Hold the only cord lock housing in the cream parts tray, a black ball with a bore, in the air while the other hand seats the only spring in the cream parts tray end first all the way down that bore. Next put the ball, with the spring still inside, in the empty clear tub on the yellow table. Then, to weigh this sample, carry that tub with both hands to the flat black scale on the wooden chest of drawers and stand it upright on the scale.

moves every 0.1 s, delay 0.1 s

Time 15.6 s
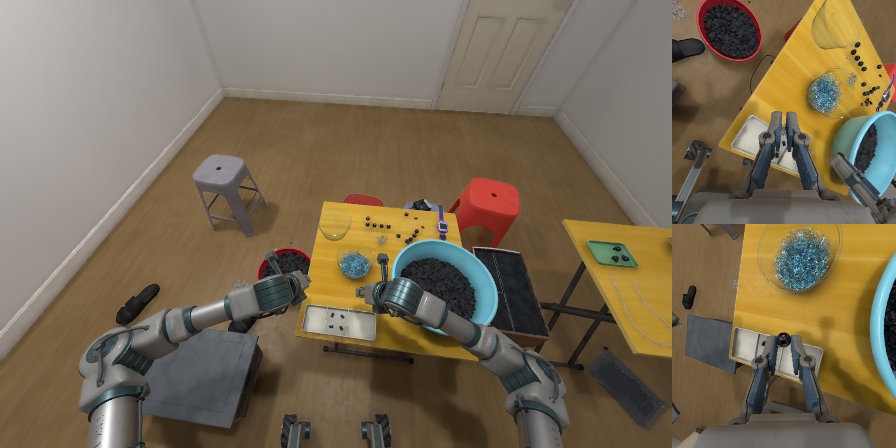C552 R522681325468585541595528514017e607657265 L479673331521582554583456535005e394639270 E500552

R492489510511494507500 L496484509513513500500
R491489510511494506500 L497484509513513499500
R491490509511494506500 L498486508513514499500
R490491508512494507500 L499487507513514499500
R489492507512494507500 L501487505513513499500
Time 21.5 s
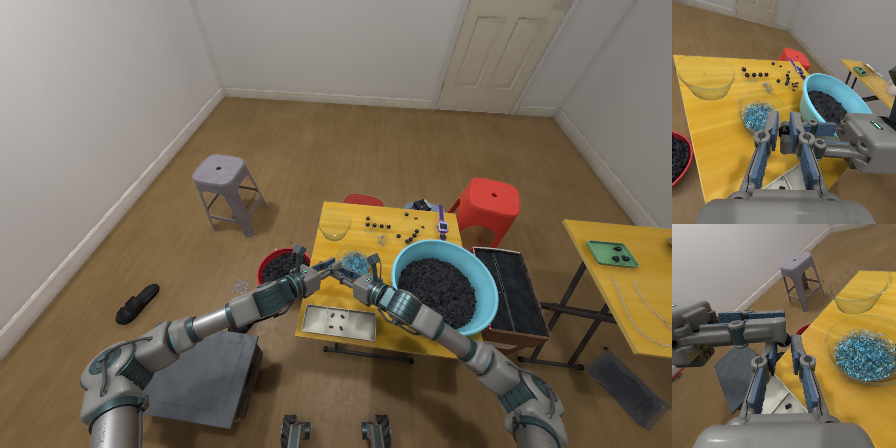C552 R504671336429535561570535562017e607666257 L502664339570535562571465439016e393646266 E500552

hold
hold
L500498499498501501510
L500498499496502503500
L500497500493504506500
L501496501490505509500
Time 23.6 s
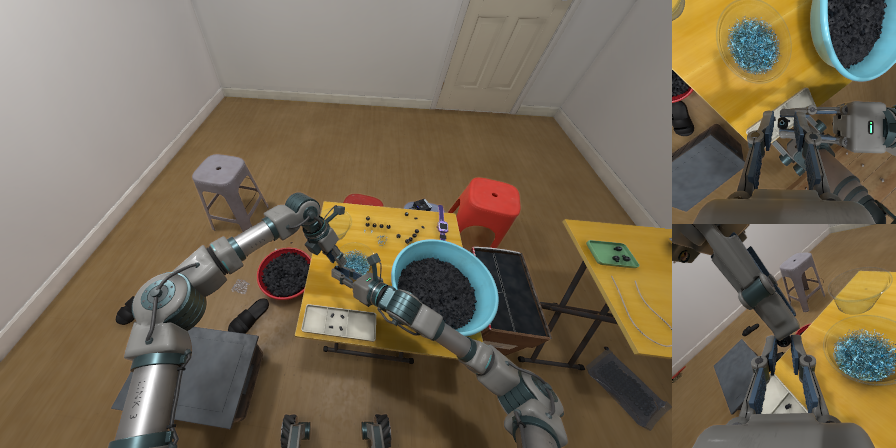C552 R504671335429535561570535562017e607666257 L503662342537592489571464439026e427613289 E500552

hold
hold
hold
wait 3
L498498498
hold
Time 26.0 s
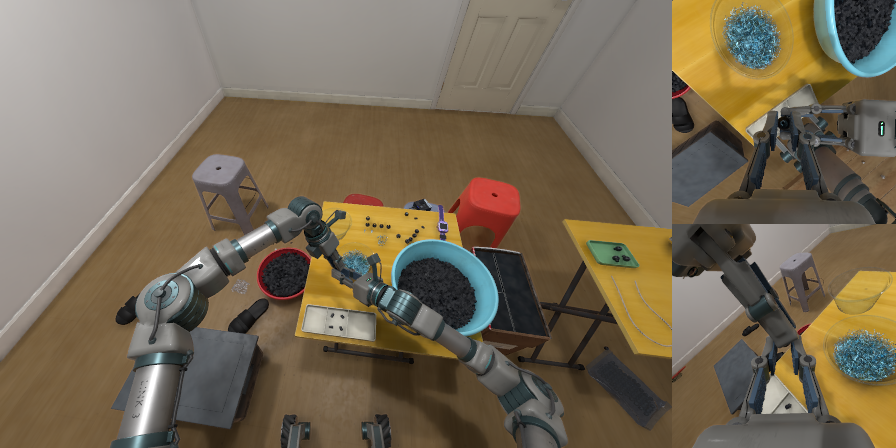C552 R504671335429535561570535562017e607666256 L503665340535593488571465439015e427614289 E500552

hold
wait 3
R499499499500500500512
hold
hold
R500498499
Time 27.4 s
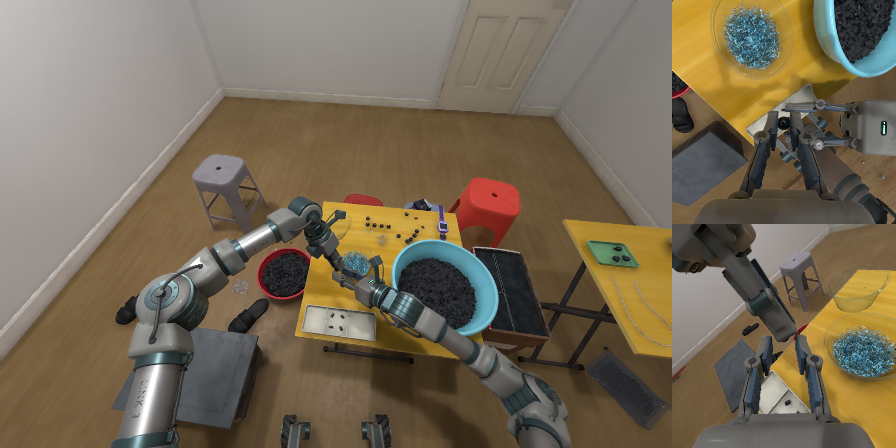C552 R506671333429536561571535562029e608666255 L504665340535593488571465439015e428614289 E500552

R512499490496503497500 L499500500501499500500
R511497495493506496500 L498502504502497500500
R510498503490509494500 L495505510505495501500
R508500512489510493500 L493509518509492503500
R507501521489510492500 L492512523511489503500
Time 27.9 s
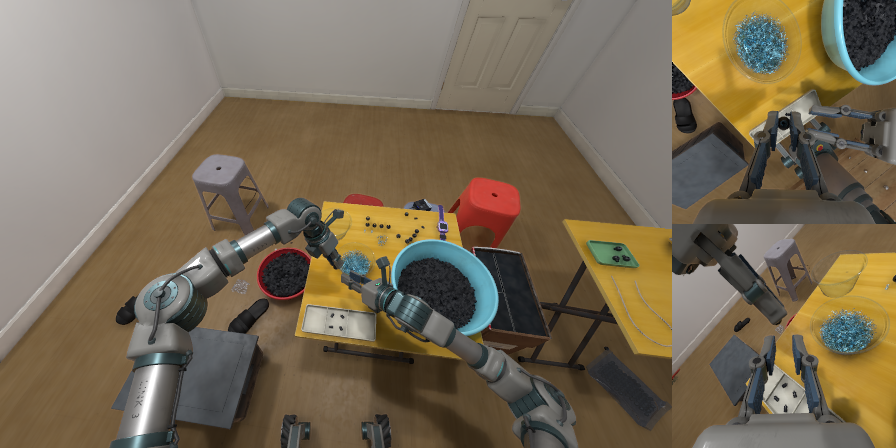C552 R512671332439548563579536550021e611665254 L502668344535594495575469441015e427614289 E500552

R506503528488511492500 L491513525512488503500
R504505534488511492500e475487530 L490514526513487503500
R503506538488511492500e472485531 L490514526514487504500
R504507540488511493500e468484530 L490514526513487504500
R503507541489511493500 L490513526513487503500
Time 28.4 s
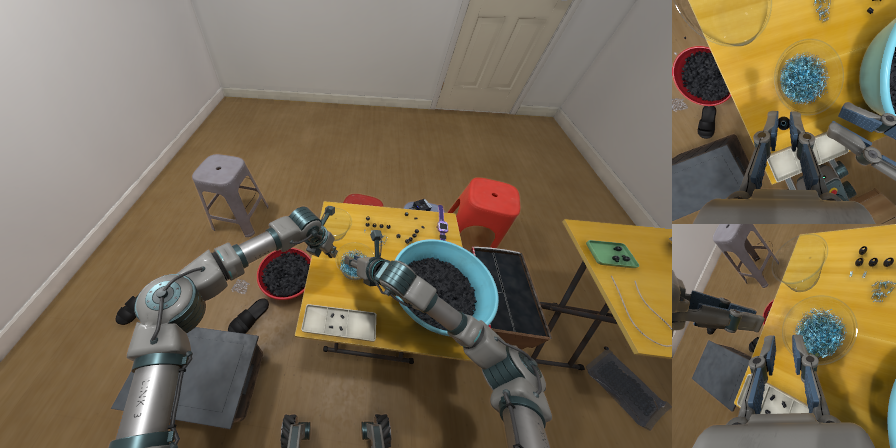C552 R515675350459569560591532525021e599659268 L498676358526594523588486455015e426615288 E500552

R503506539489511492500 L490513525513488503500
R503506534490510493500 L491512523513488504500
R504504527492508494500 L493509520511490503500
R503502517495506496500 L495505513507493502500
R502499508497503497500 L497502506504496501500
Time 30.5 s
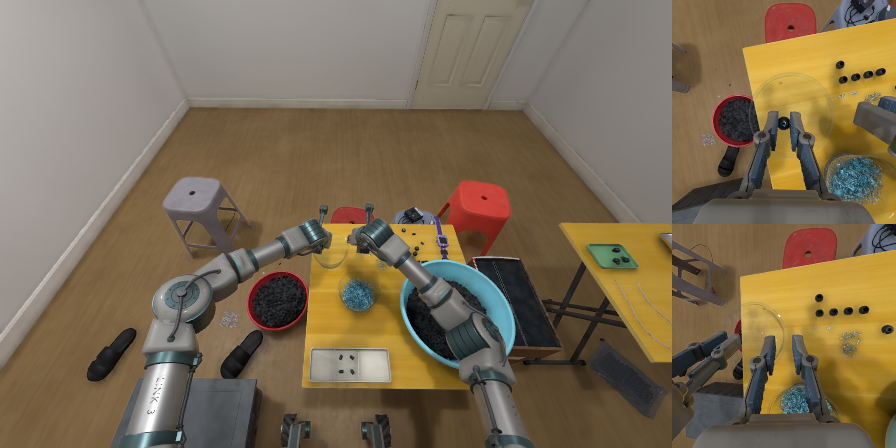C552 R519679369481585550598521501021e581648281 L495684371513587548597499475015e433617288 E500552

hold
hold
hold
hold
hold
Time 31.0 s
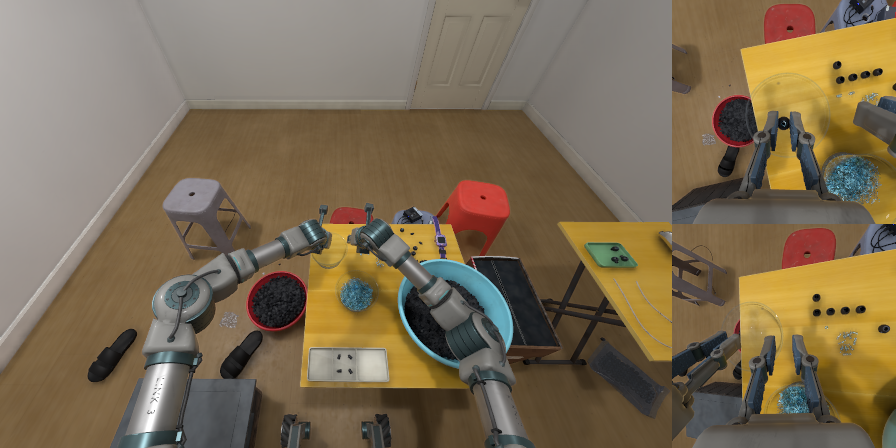C552 R517679370480585550598522501021e579648282 L493684372513587548597500475015e431617289 E500552

hold
hold
L501505500
L502514501
L503524502
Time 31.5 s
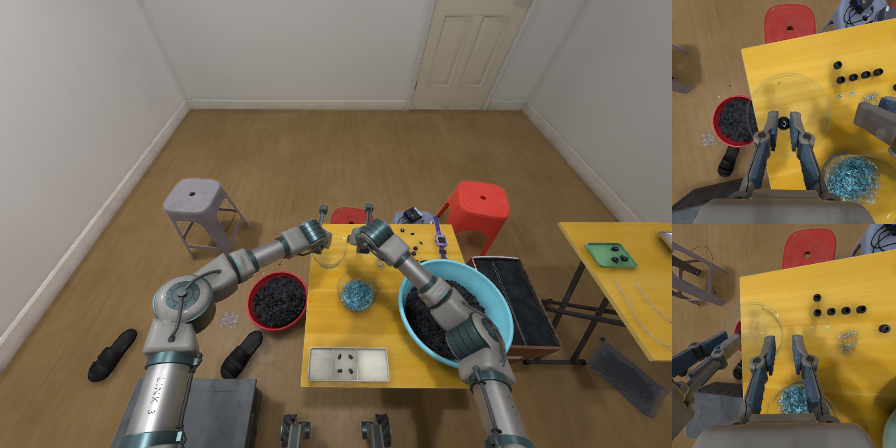C552 R517679370481584550598522501021e579648282 L493685372513587548597500475015e432618289 E500552

L504530504
L504533505
L504532504
L503527502
L502520501
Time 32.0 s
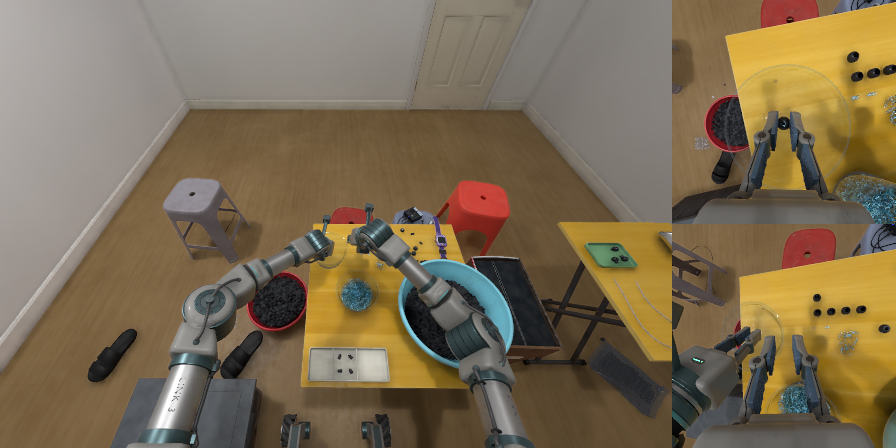C552 R517679370481585550598522501021e579648282 L496701375513587548597499475015e440629289 E500552

L501512500
L500506499
L500503498
L499503498
hold
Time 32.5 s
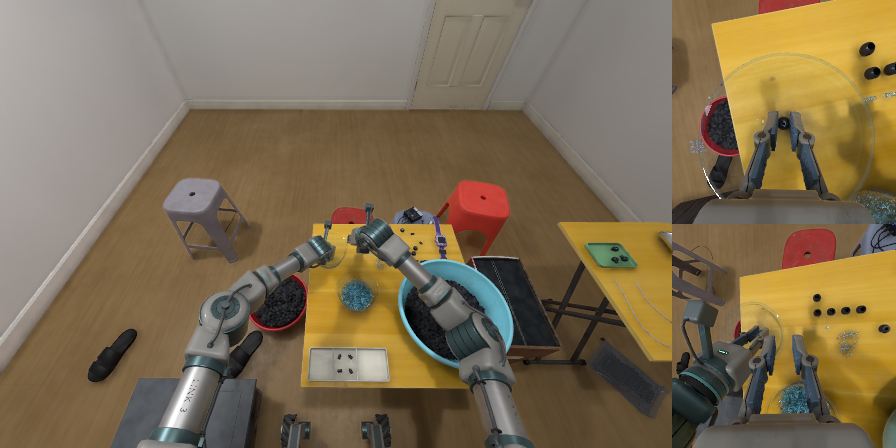C552 R517679370481584550598522501021e579648282 L496708377513586549597500475015e444634288 E500552

hold
hold
hold
hold
L499501498
L499499498499500501511
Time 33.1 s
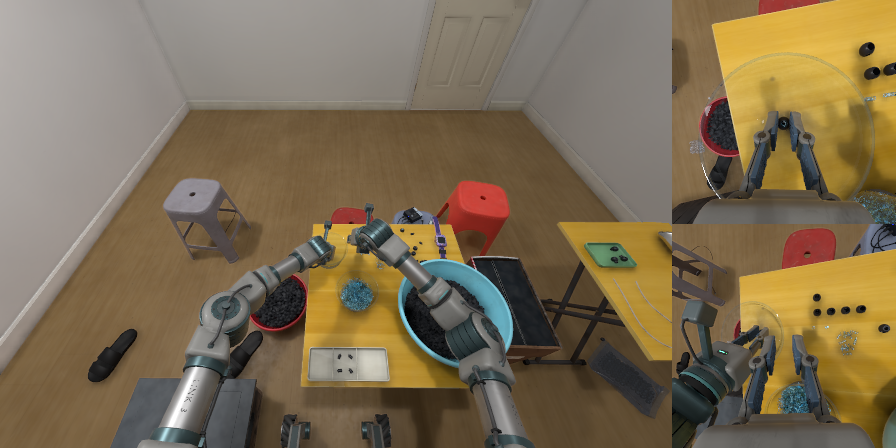C552 R517679370481584550598522501021e579648283 L496708377513586549597499475014e444634289 E500552

hold
L500498498
hold
hold
hold
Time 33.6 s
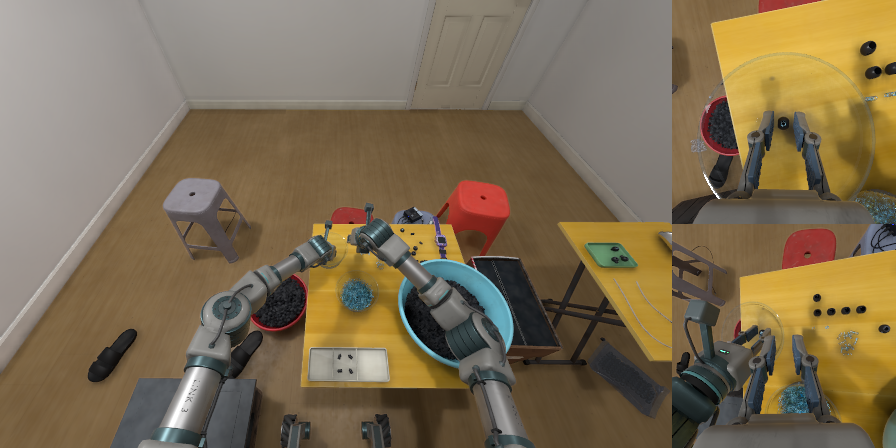C552 R517679370481584550598522501021e579648282 L496708377513587548597500475026e445634288 E500552

hold
hold
hold
L499497497
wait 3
R499500499500500500503 L499491498
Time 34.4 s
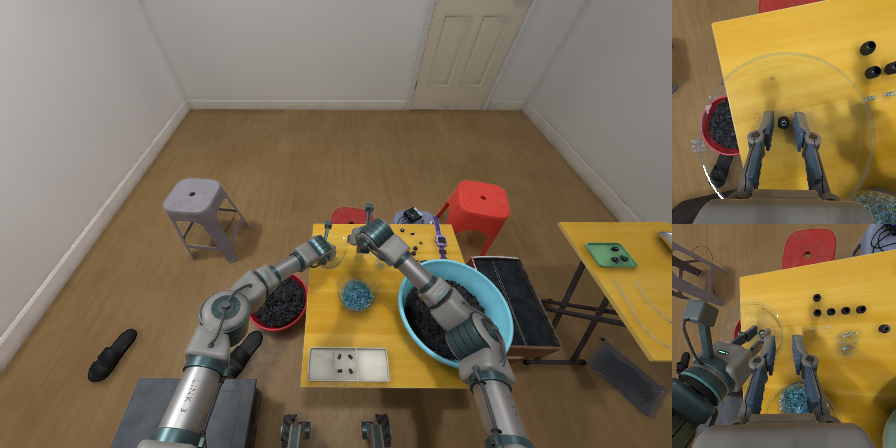C552 R517679370481584550598522501021e579648282 L496708376513587548597500475026e444634288 E500552

R498502500 L499481498
R497505501 L497466498500498499500
R495508502 L495456498500497497500
R494511504 L486455498499493493500
R494514505 L478462497499488489500
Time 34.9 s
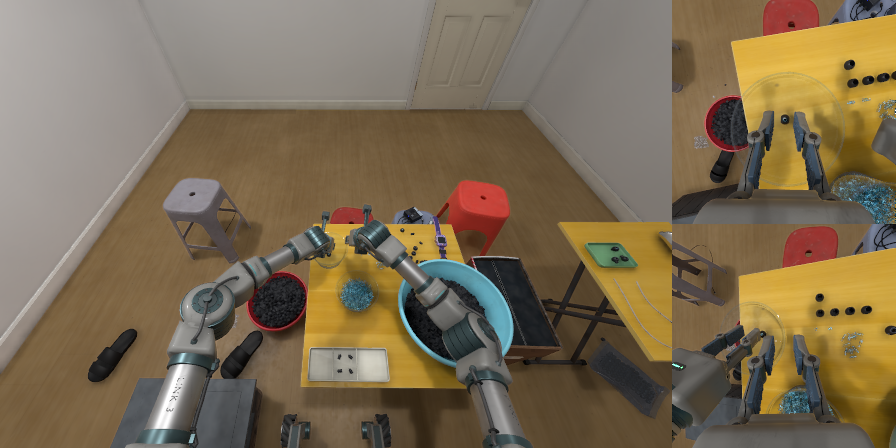C552 R516683371480585550598522501024e577649282 L494693376513586549597497478026e438626289 E500552

R494513504 L468479496499486488500
R495510503500501501500 L463495494498487489500e466499493
R497506502 L469502494498491492500
R498503501 L480502495499494495500
L491501497500497497500
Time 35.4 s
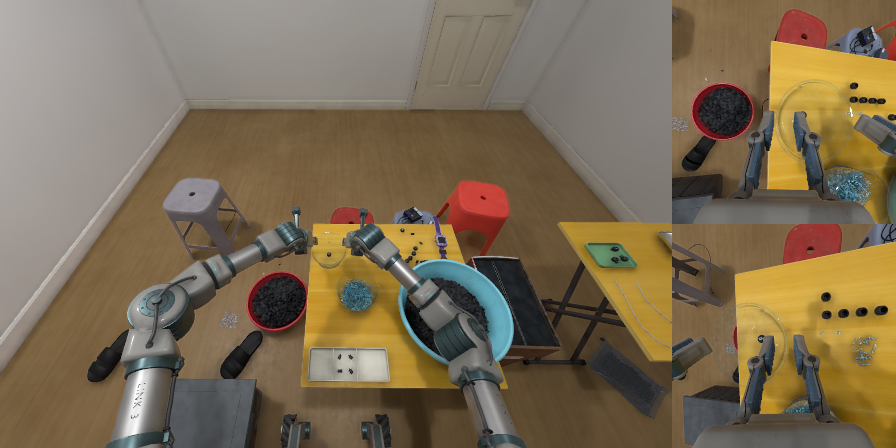C552 R514689374480585549597522500024e573650282 L479687374519585550598479499026e420621286 E500552

hold
hold
hold
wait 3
L501498499
hold
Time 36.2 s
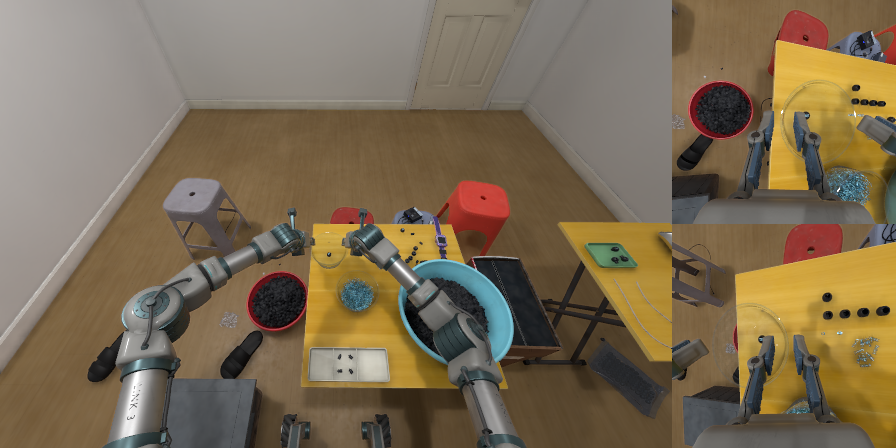C552 R513689374480585550597523500024e573650282 L478688374519584550597477501026e417622285 E500552

hold
hold
R499502499501500500492 L501503499500500500491
R498507499 L503508499
R498511498 L504511499
R499511499 L504512498
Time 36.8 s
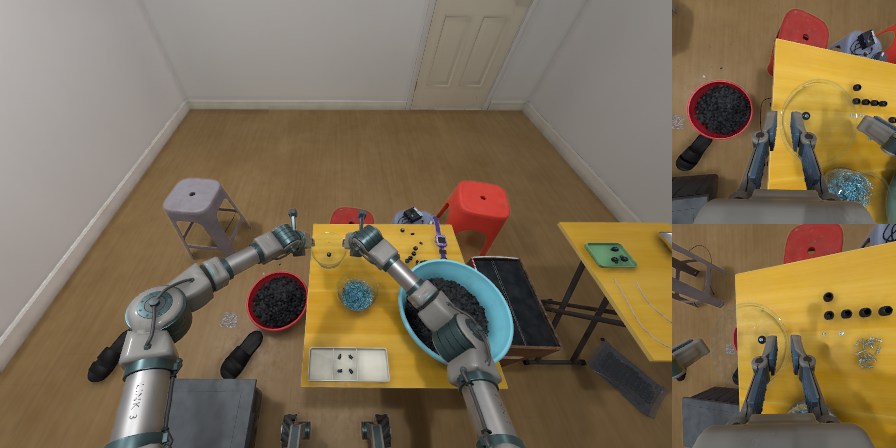C552 R513691374480584550597523501016e572651282 L478690374519584550597477501017e419623286 E500552

R498511499 L504511498
R498510498 L503510498
R498509498 L502510498
R498508499 L502509498
R498508499 L503508499
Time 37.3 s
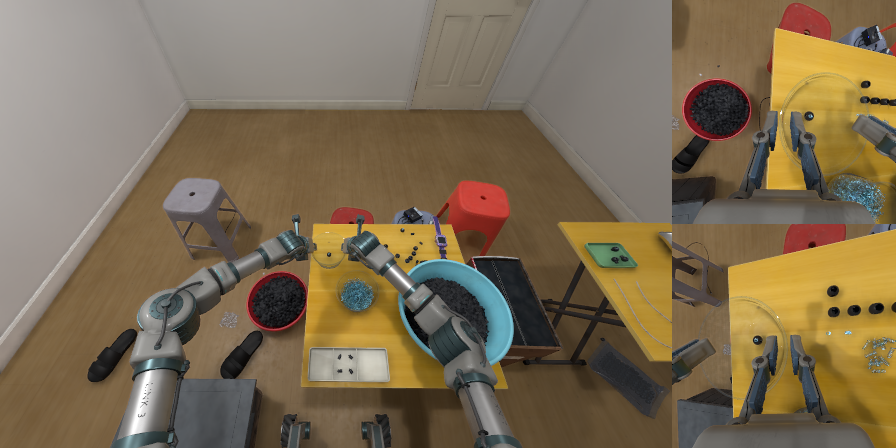C552 R512698374480584550597522501016e570653281 L480697374520584550597477501017e421627286 E500552

R498507498 L503507499
R499503498
hold
hold
R501498499500500500490 L500498498500500500490
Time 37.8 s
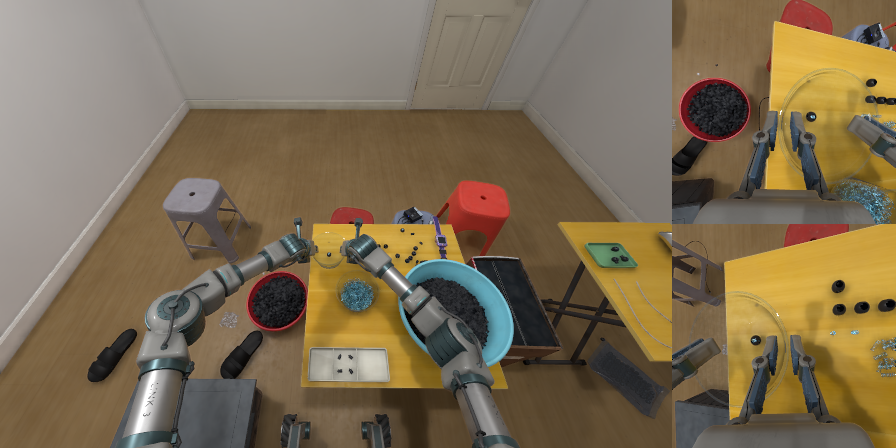C552 R511701374480584550597523501016e569655281 L481700374520584550597477501017e423629286 E500552

hold
hold
hold
R503498499500500500497
L498498499500500501497
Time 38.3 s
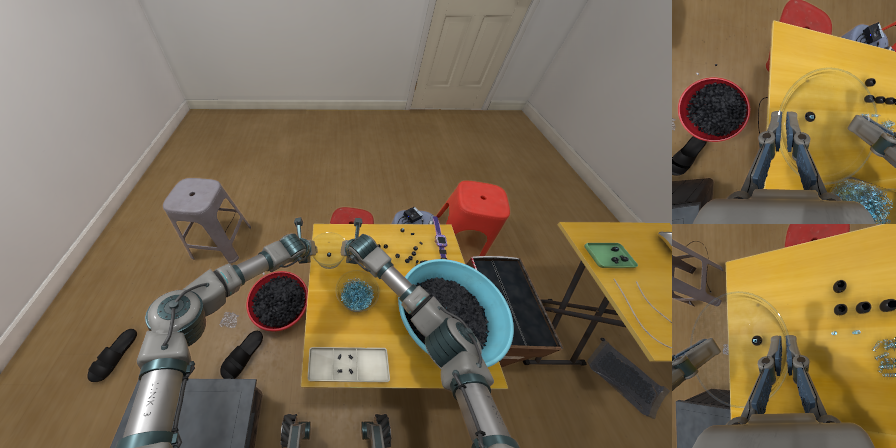C552 R510701374480584550597523501005e569655281 L481700374520584550597477501006e423629286 E500552

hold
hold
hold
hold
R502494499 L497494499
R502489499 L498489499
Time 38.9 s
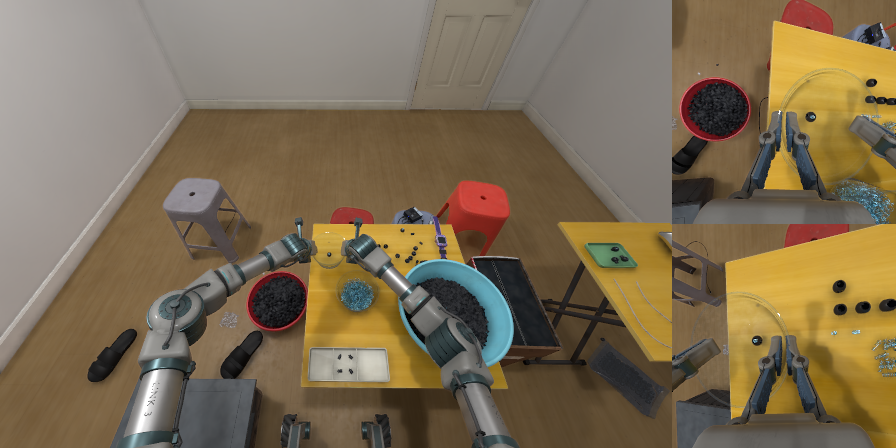C552 R510701374480584550597523500004e569655281 L482700374519585550597478501005e423629286 E500552

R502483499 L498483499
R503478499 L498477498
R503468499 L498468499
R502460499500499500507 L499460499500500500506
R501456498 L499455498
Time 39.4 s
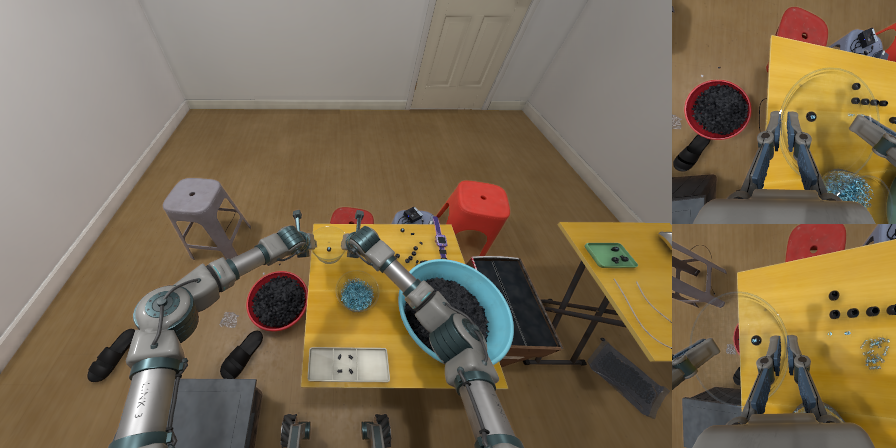C552 R511689374480584550597523501008e571651282 L481688374519584550597478501008e421624286 E500552

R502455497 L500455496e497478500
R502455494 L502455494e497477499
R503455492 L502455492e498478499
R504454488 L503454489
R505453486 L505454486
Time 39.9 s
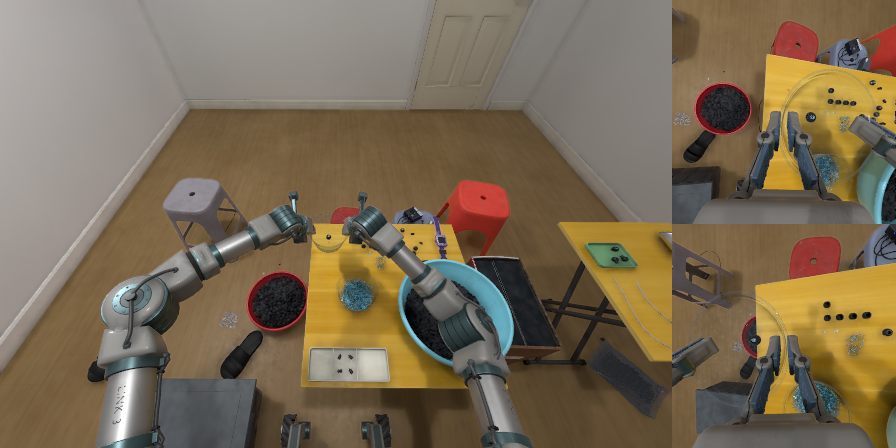C552 R511666371480584550597523501008e574642285 L482665371519584550598478501009e417611285 E500552

R506454484 L506455484
R506454483 L505455484
R507455483499500500505 L504455483500501499505
R507455483 L504455483
R507455483 L505454483
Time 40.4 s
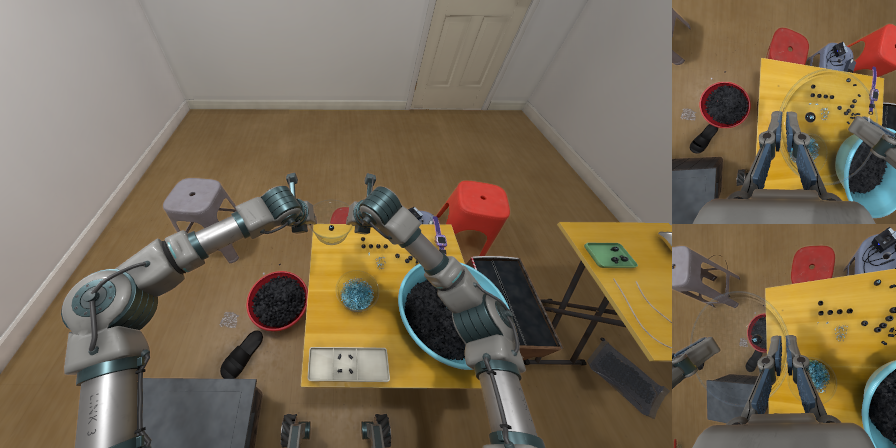C552 R514642363480584550597523501005e578633287 L485642363519584551597477501005e414599283 E500552

R507456483 L505454484
R507457483 L505456484e504478496
R506460484 L504459485
R505469488 L503468488
R504480492e496493501 L502479493
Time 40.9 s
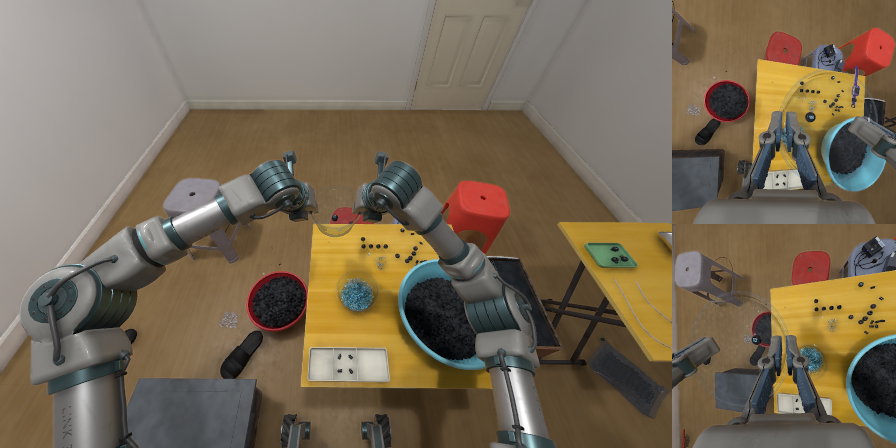C552 R517620355480584550597523501005e580622289 L487619355519584550598478500005e413587279 E500552

R503491496 L501489497
R501497498
hold
R501499499
hold
B499498494
B497495483
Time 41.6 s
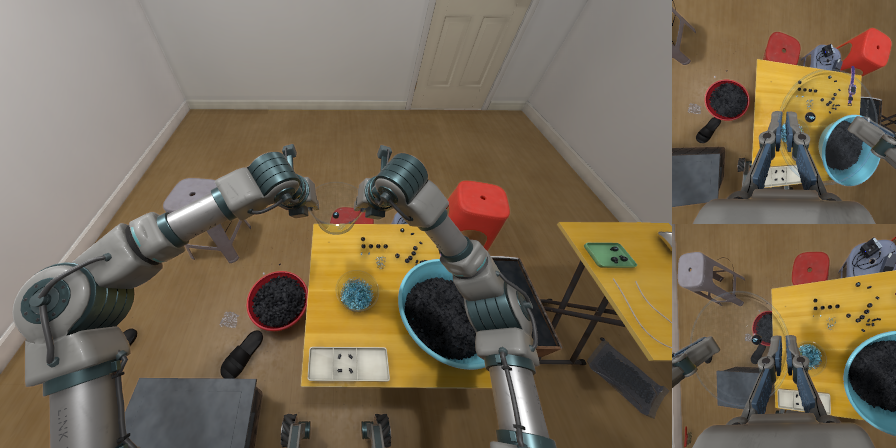C552 R517617354480584550597523501005e580620289 L488616354519584550598478500005e414584279 E500552

B496492470
L503498499 B494488458
B492484448
B490482440
B489481432
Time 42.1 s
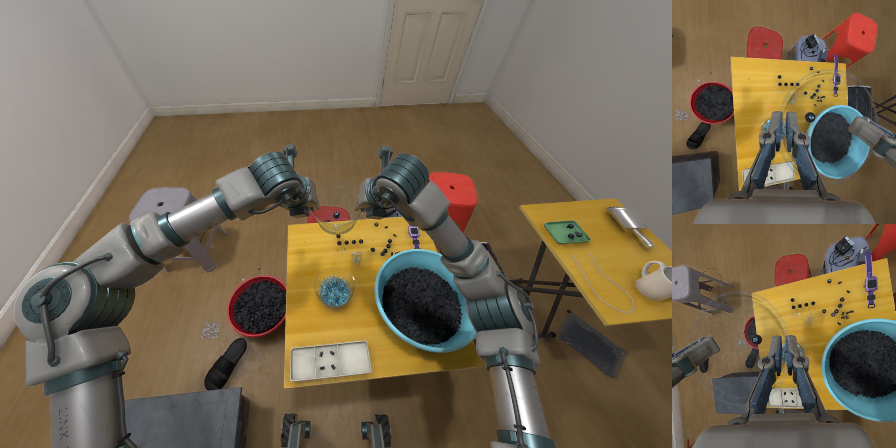C552 R518617353480584550597523501005e582620289 L489616354519584550597477500005e416584278 E500552

B488480427
B488479424
B487479423
B487479424
B488480428
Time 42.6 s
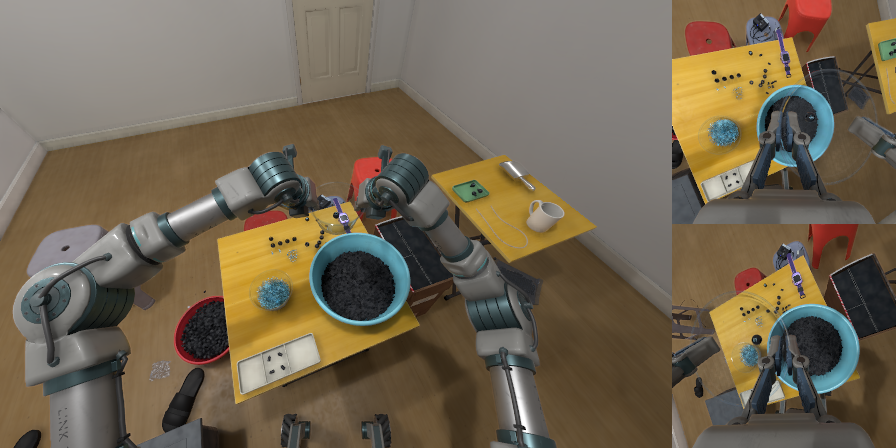C552 R518617353480584550597523501005e580620289 L488616354519585550598478501005e414584278 E500552

B490481433
B491483441
B492486450
B493489460
B496492472
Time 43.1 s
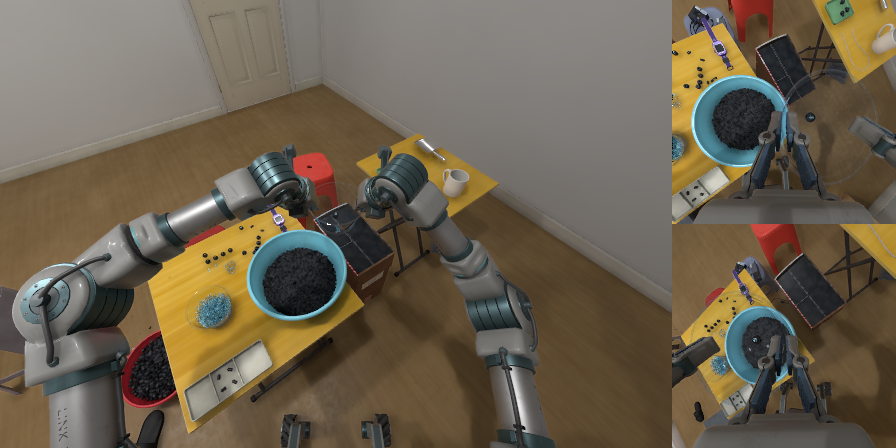C552 R517617353479584550597523501005e578620289 L487616354519585550598478501005e413584278 E500552

B498495484
B499498492
B499499489
B499498477
B499496464
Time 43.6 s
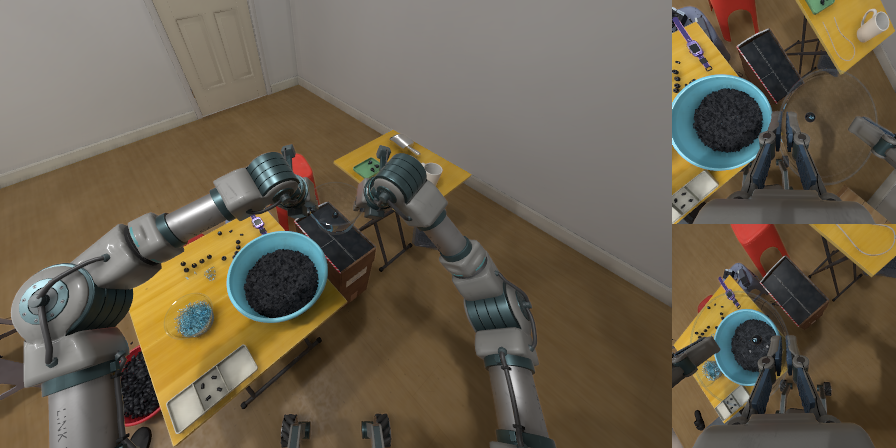C552 R517617354480584550597523501005e579619289 L487616354519584550597478500005e413584278 E500552

B499494452
B498492442
B497492434
B497492428
B497492425
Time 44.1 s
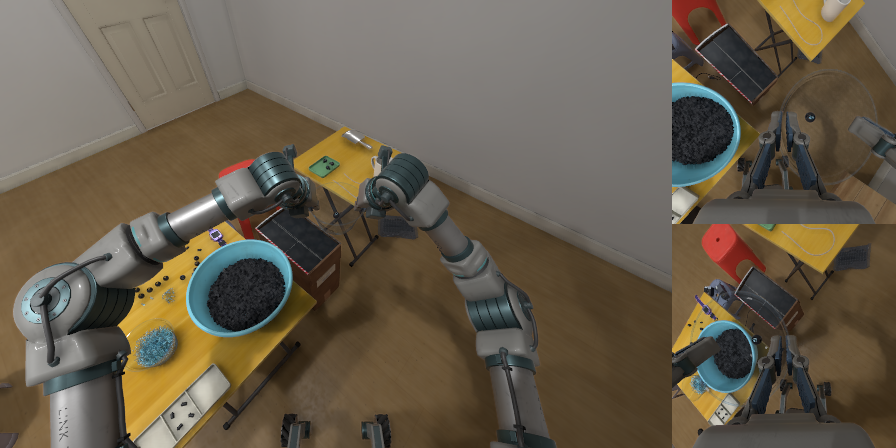C552 R518617353480584550597523501005e581620289 L488616354519584550597478500005e415584278 E500552

B497492425
B497492427
B497493431
B497493438
B498494448
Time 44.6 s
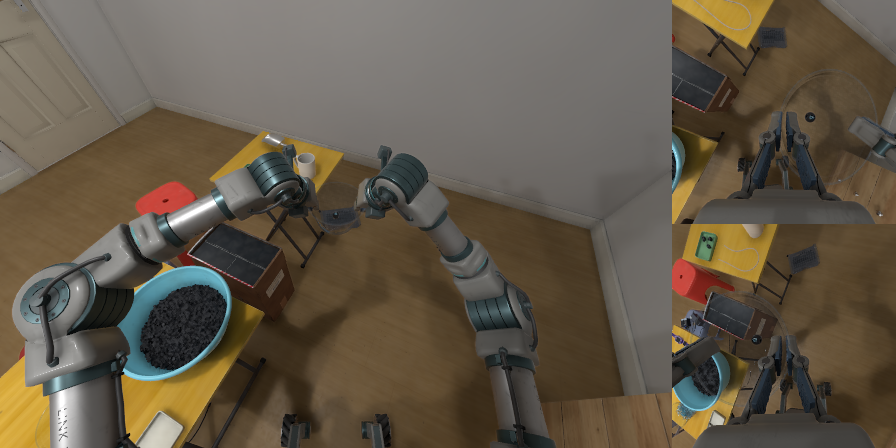C552 R517617353480584550597523501005e579620289 L488616354519585550598478501005e414584278 E500552

B498495459
B499497471
B499498484
B499500492
B499500487
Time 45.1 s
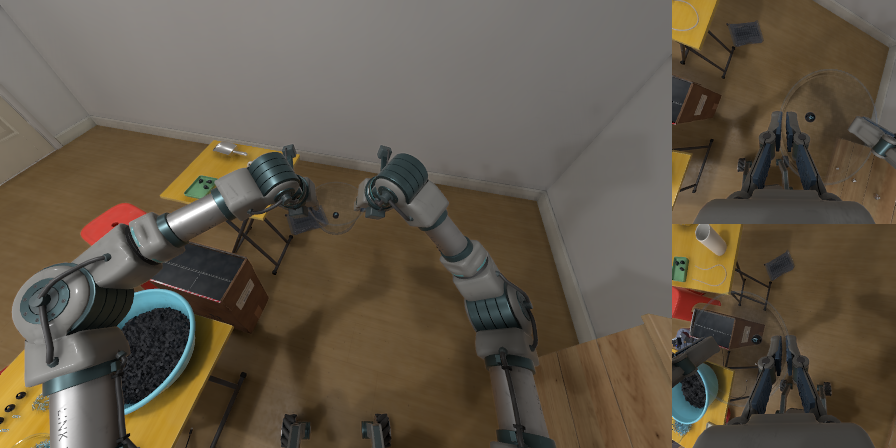C552 R517617354479584550597523501005e578620289 L487616354519584550598478501005e413584279 E500552

B497499473
B495498458
B494498446
B493498437
B492498431
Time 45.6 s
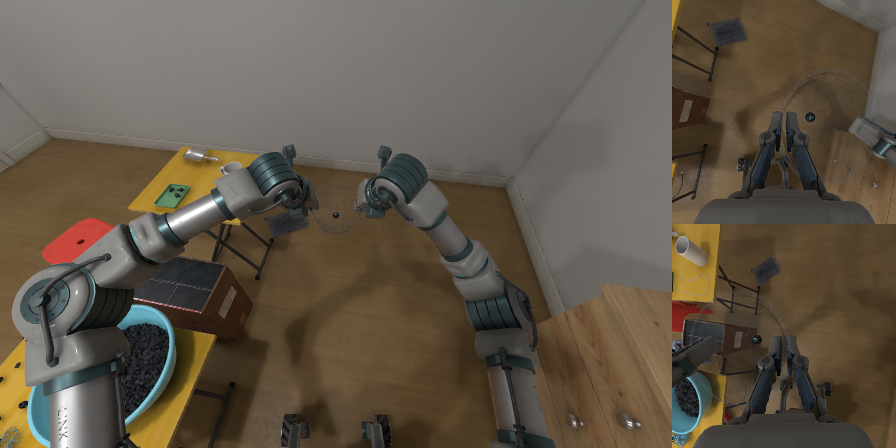C552 R518617354480584550597523501005e581620289 L488616354519584550597477500005e415584279 E500552

B492498428
B492498428
B492499432
B493499438
B494499447
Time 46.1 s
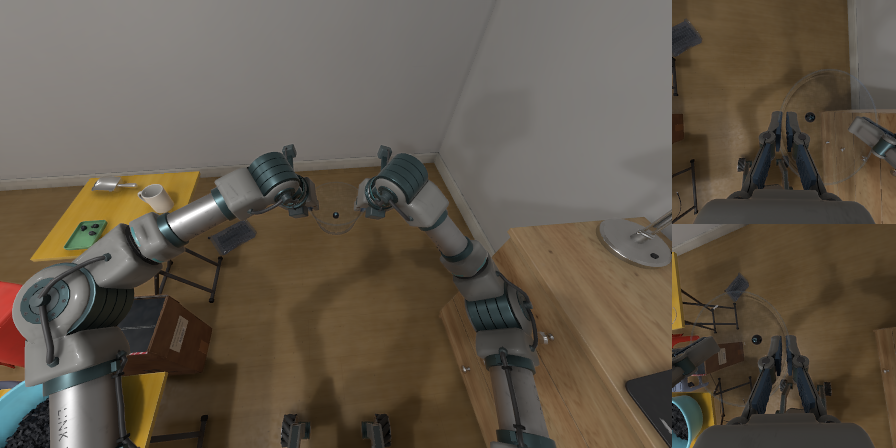C552 R517617353479584550597523501005e579620289 L488616354519585550598478501005e413584278 E500552

B496498460
B497499474
B499499488
B498499490
B497498480
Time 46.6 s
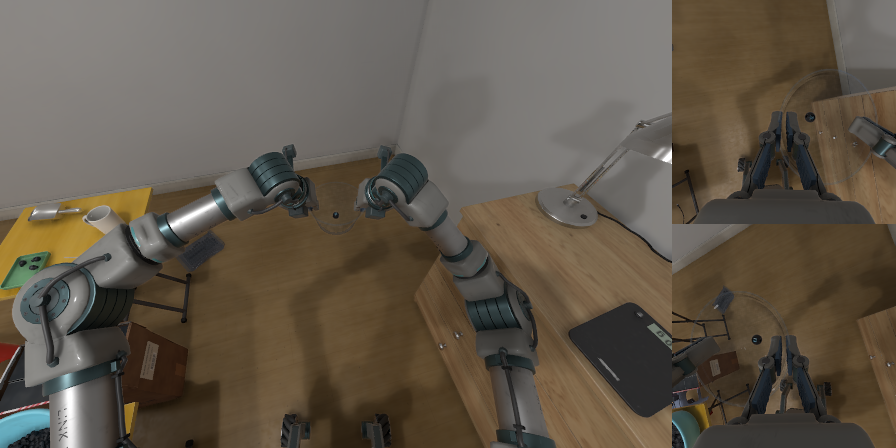C552 R517617354479584550597523501005e579620289 L487616354519585550598478501005e413584279 E500552

B494498464
B492496450
B491495439
B490495433
B489495431
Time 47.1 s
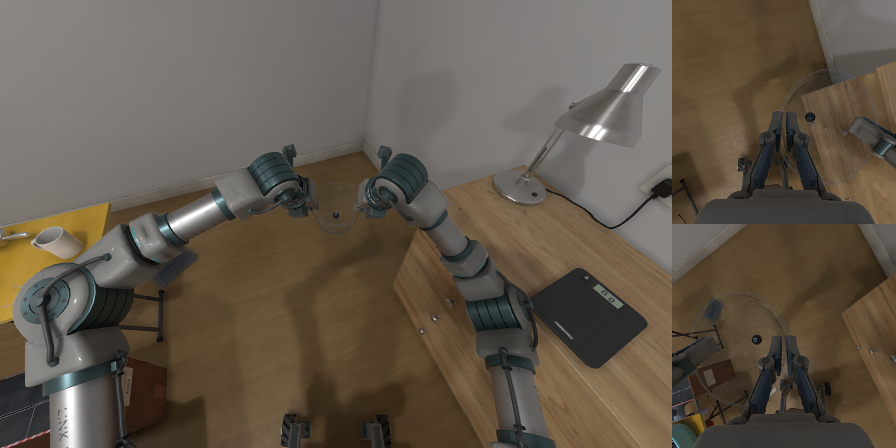C552 R518617353480584550597523501005e581620289 L488616354519584550597477500005e415584279 E500552

B489495433
B490496439
B492497448
B494498462
B497498477
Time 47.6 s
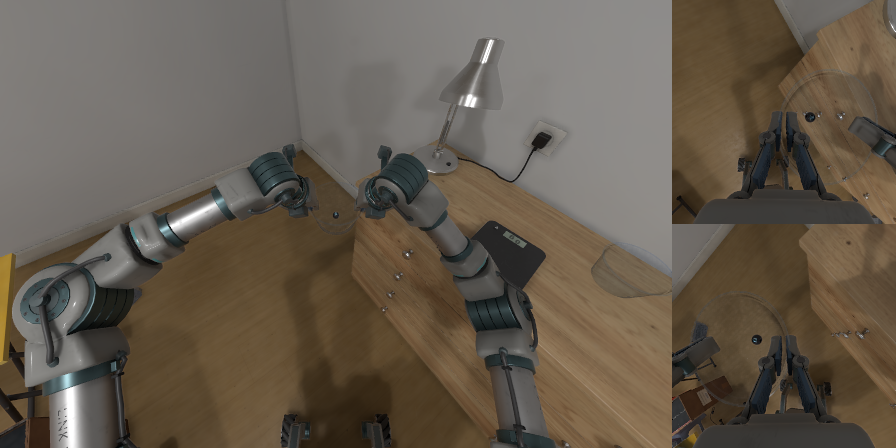C552 R517617354479584550597523501005e579620289 L487616354519584550598478501005e413584279 E500552

B499499489
B500498486
B499497471
B499495455
B499493443
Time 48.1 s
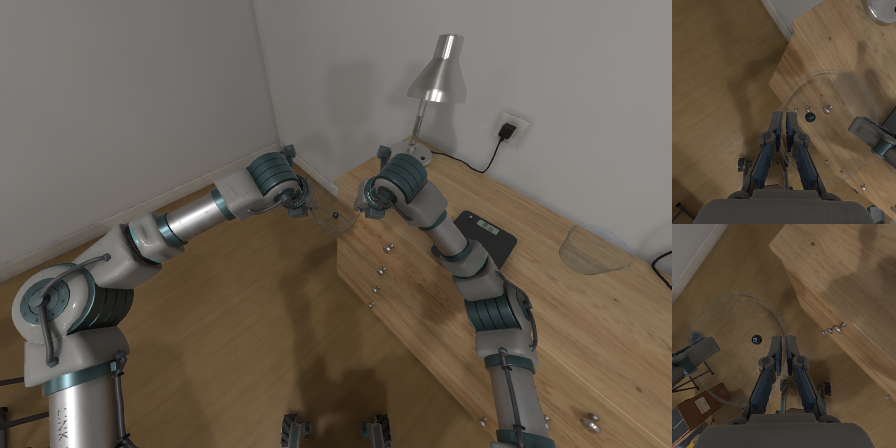C552 R518617353480584550597522501005e581620289 L488616354520584550597477500005e415584278 E500552

B498492436
B498492435
B498493439
B499495449
B499497463
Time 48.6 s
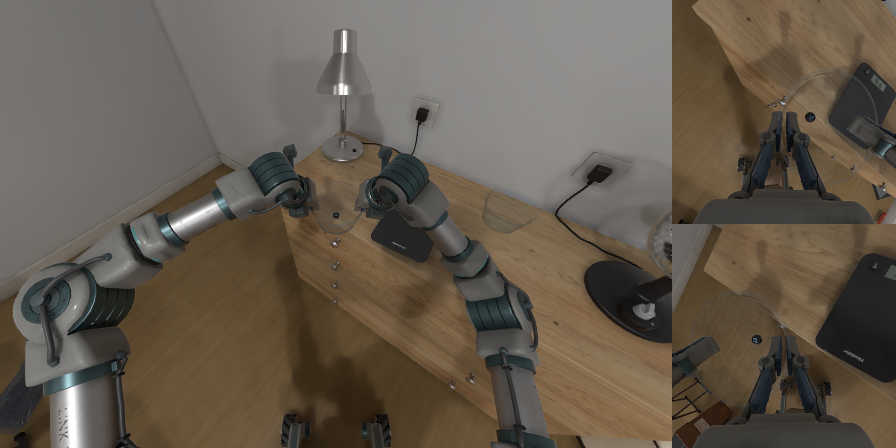C552 R517617353479584550597523501005e579620289 L488616354519585550598478501005e413584279 E500552

B499499480
B502500489
B508502480
B515503463
B520504450
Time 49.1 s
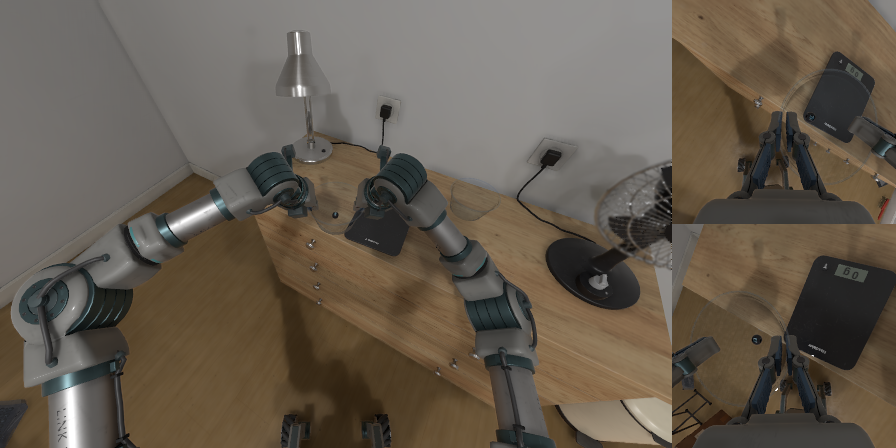C552 R517617354480584550597523501005e579620290 L487616354519584550597478500005e413585279 E500552

B523504443
B522504444
B518503454
B512502469
B505501487
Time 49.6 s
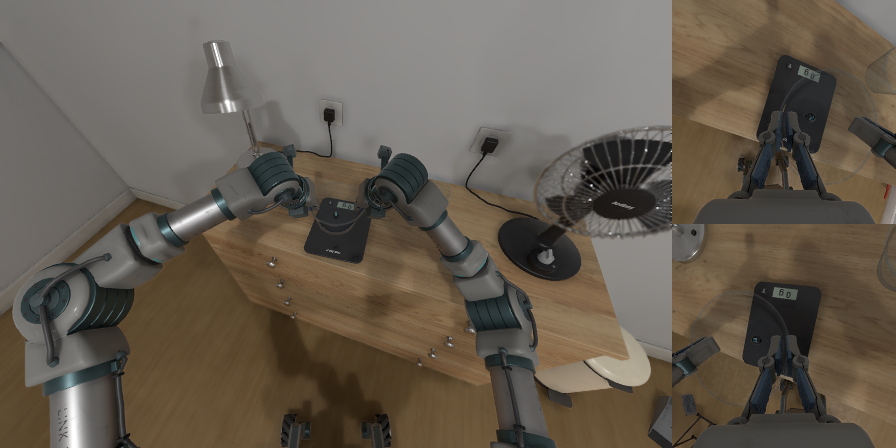C552 R517617353480584550597523501005e580620288 L488616353519585550598478501005e414584279 E500552

hold
hold
hold
hold
hold
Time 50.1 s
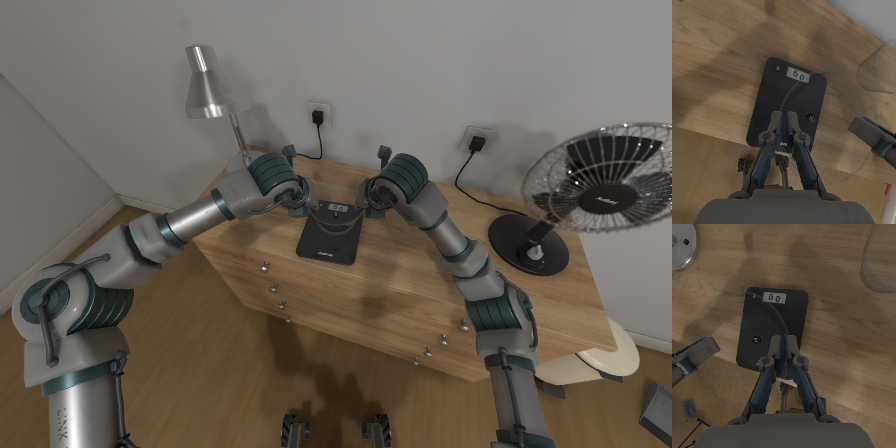C552 R517617354480584550597523501005e580620289 L488616354519584550597478500005e414584279 E500552

hold
R501500499 L499499500
R499506500 L497505501
R497513502 L494513502
R494522504 L492521504
R492527504 L490526505
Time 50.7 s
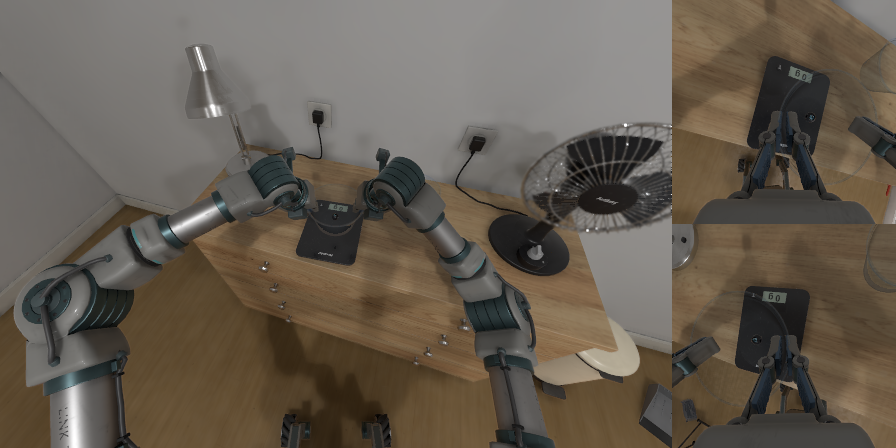C552 R516620354480584550597523501005e579621289 L487619354519584550597478500005e413586279 E500552

R494527503 L491526503
R496523501 L494522501
R499517500 L497516500
R501512499 L499511500500500500500
R502508499 L500507499
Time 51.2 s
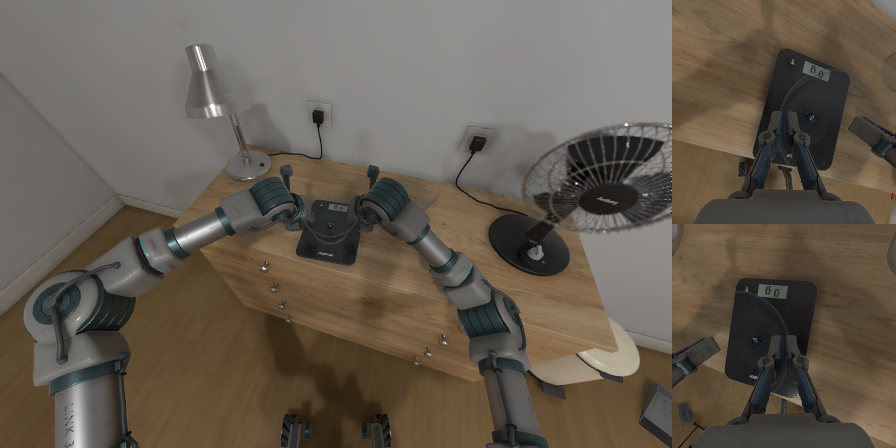C552 R513632356480584550597523501005e579628288 L484632356519584550597478500005e409592279 E500552

R502506499 L499505499
R501504499 L499503500
L499502500
hold
hold
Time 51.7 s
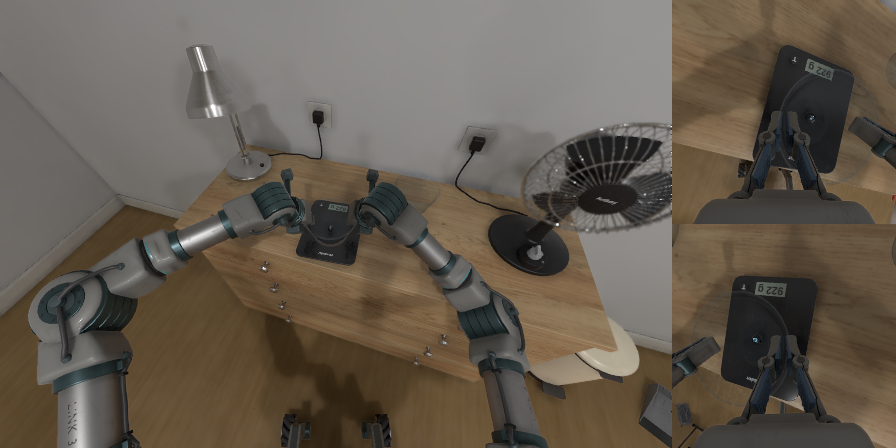C552 R513635356480584550597523501005e580630288 L484634356519584550597477500005e409593280 E500552

R502503500500500499514 L499501500500500500514
hold
L500501500
hold
R500494498 L500495498
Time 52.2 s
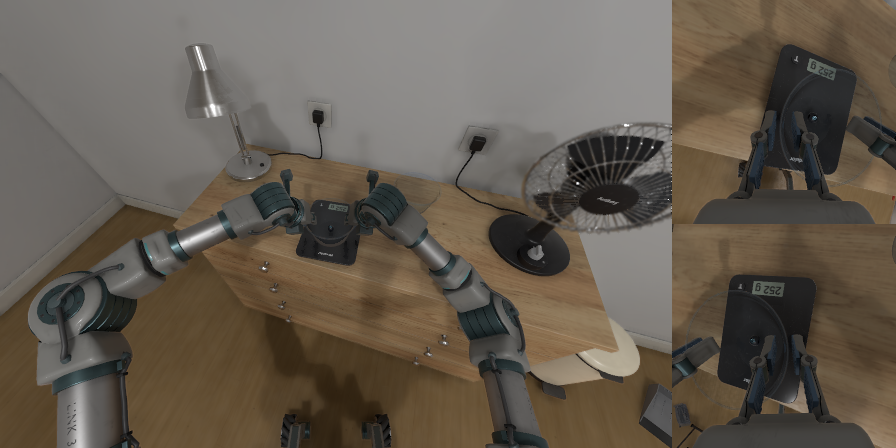C552 R514636356480585550598522501020e580630288 L483634356519585550597477501020e409594279 E500552

R502490498501500500500 L499490498501500500500
R503485499 L497485499
R505480499501501500500 L496481499501499500500
R505478498502501500500 L495478499502499500500
R505478497 L495478498
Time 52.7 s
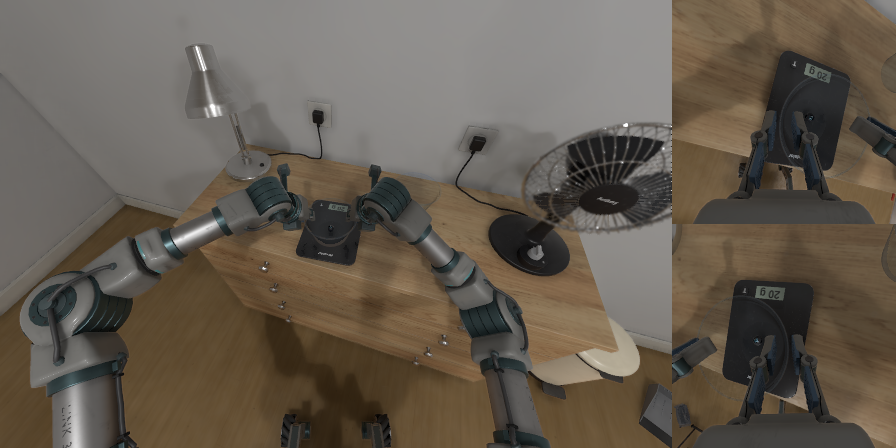C552 R515630356481584551598522501020e580627288 L482629356519584551597477501020e408591279 E500552

R505477492502500500530 L496477492502500500530e498490495
R505476483503500500500 L496477482503499500500
R505475474503501501500 L495474474503499500500
R506474470503501500500e516485497 L495473470503500500500
R506477474e519477496 L496477474502500500500
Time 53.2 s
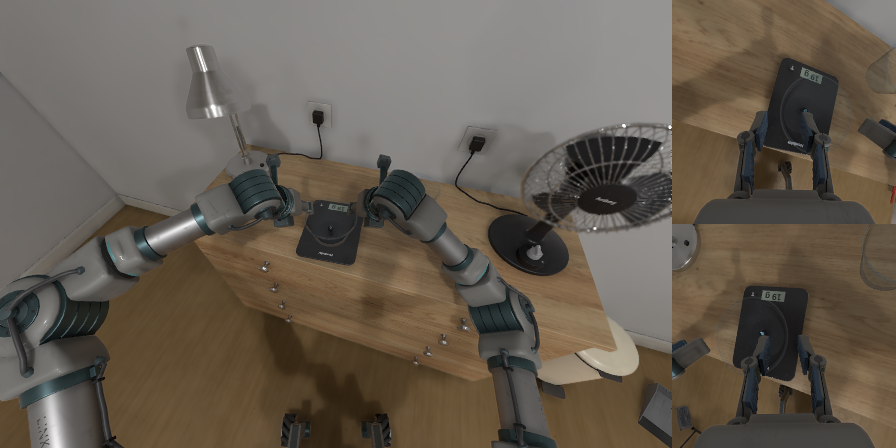C552 R517619350481581555597523501045e583623288 L479618350518581555597477501050e404586275 E500552

R504483481501500500500e516479496 L497483481
R502490489e510486497 L499490490501500500500
R501495496500500500500 L500496496
hold
hold
